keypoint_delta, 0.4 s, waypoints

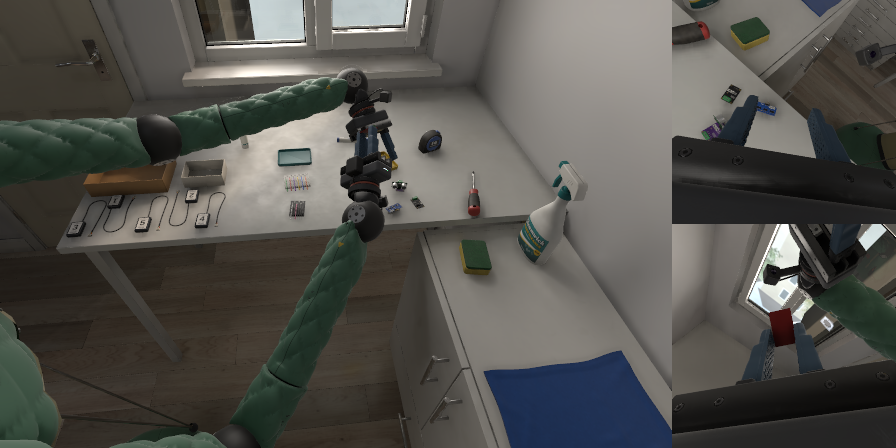R 73 474 708, 6 -39 92, -69 65 32, 24. L 128 594 776, 41 63 -66, -80 -10 -59, 58. Camera 746, 0 74 68, 100 -1 0

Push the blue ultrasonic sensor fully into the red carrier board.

R501500499483516508516484493 L543592461473544538482529526
